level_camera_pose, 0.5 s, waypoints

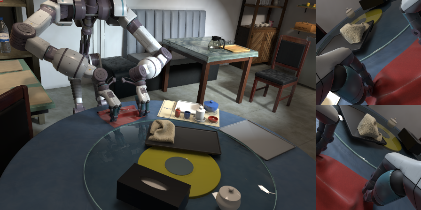R -184 767 1379, 1 100 -2, 67 -2 -74, 0, tips 20 51 154, 29 62 155, 6 61 154. L -29 775 1481, 1 100 -3, -50 3 87, 0, tips 22 -55 150, 30 -68 153, 6 -65 152. Base. Camera 794, 4 43 90, 100 -9 0
R454692595501600498567498426000t500500500i500500500m500500500 L493694620501600497450503587000t500500500i500500500m500500500 B500500500

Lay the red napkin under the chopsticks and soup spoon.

R457691592497600502567503426033t502480499i500523500m500524501 Lt502493497i500507497m500501500
